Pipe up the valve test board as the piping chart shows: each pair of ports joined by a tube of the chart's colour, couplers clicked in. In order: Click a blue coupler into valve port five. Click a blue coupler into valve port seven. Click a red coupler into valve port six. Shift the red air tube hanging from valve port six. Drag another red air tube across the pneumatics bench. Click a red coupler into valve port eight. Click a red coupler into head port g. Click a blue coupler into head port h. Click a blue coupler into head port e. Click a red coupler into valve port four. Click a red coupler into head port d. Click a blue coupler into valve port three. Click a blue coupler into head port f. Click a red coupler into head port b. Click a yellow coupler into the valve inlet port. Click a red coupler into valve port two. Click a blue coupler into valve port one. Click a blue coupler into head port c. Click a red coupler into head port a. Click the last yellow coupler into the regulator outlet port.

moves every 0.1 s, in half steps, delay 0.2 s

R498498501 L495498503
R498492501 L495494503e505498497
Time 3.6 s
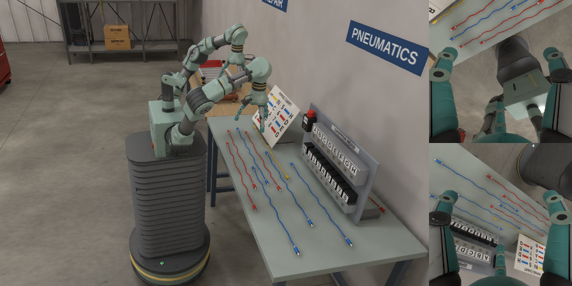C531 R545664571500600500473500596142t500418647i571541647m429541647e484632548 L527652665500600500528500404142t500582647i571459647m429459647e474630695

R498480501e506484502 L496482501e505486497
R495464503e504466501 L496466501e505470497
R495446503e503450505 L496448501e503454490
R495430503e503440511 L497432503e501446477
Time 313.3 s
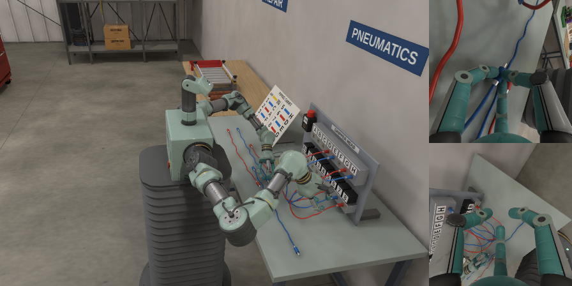C531 R599696478560579513423561484032t500476646i521512647m480512647e517674424 L575767607498564423498423437010t500511642i514496643m487496643e528689683

hold
hold
Li485503493
hold
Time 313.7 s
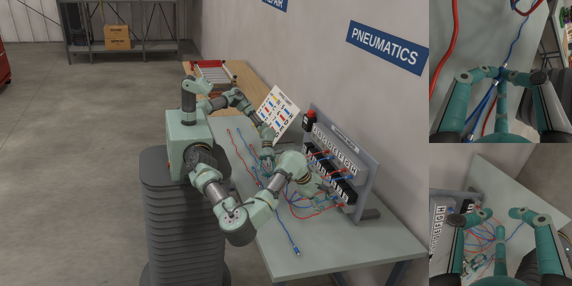C531 R599696478560579513423561484032t500476646i521512647m480512647e517674424 L575764607498563423498423437010t500511642i514496643m487496643e527685683

L498494499
L502474501
L508454502500498500500
L520444504499486504500
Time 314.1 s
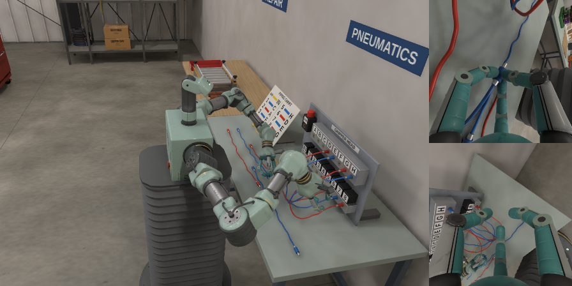C531 R599696478560579513423561484032t500476646i521512647m480512647e517674424 L576763606498563423498423437010t500511642i514496644m487496643e527685683

L529448507498472508500
L536460507495460511500
L538468507492454512500
L536476507490452512500
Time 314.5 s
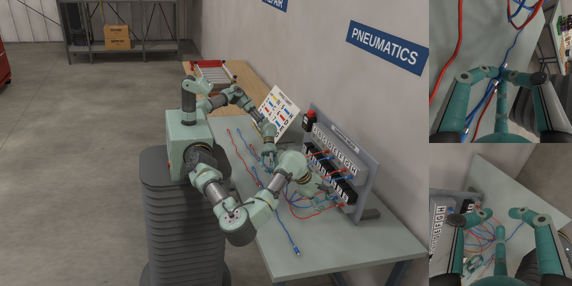C531 R599696478560579513423561484032t500476646i521512647m480512647e517674424 L580755607505563422508422438010t500511642i514496644m487496643e526680684

L536478507491452510500m514503493
L533480508491452510500
L532482505491452510500
L531484507491452510500i484503492
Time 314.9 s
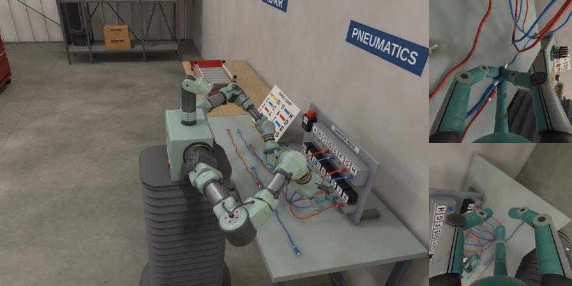C531 R599696478560579513423561484032t500476646i521512647m480512647e517674424 L586752608521560423528421446010t500511642i514496644m487495643e523679686

L530486505489452509500
L530486505489452509500
L530488503487452509500
L531488501488452507500
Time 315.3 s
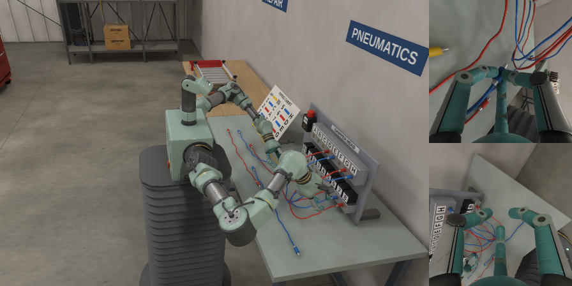C531 R599696478560579513423561484032t500476646i521512647m480512647e517674424 L592750609537557427545420460010t500511642i514496644m487495643e522678687

L532490499488452507500
L532492499488452507500i484502492
L532494497486452506500
L532496497486452504500
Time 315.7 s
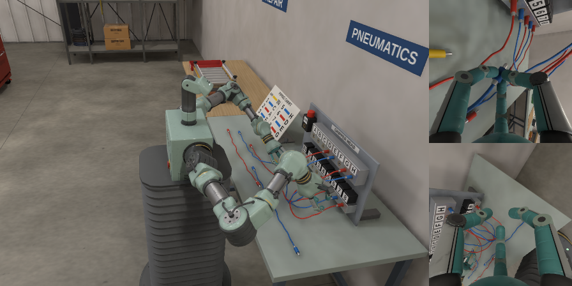C531 R599696478560579513423561484032t500476646i521512647m480512647e517674424 L598748609553554435556420479010t500511642i514496644m487495643e522678687

L531498495486454504500e516528488
L533500495486454504500
L531502493484454504500
L534504490485452502500
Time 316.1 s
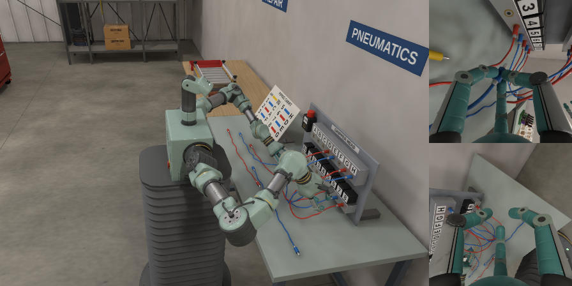C531 R599696478560579513423561484032t500476646i521512647m480512647e517674424 L604748608567552446561421500010t500510642i514495644m488495643e525681685

L535508488485452502500
L536510486485452500500i483502491
L536514484484452499500
L541518483484452499500
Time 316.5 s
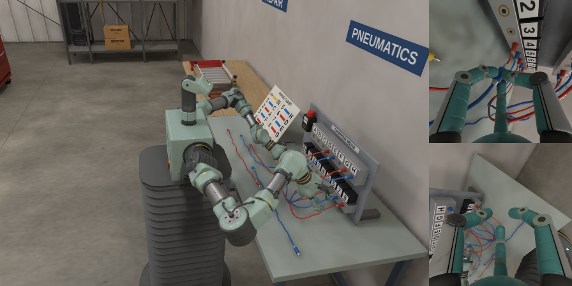C531 R599696478560579513423561484032t500476646i521512647m480512647e517674424 L610750607578549461560423522010t500510642i514495644m488495643e529688682

L548520481484454497500
L563520486488466498500
L574520491
L571516499
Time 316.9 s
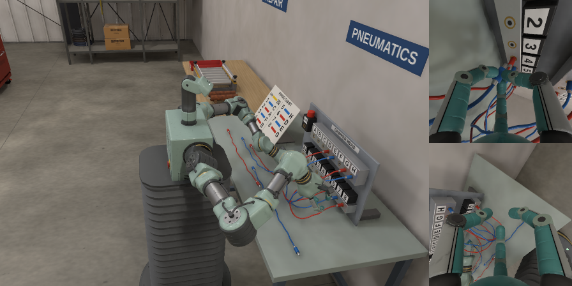C531 R599696478560579513423561484032t500476646i521512647m480512647e517674424 L618753604586546477551425542010t500510642i514495644m487495643e534698674

L558512503
L534504504
hold
hold
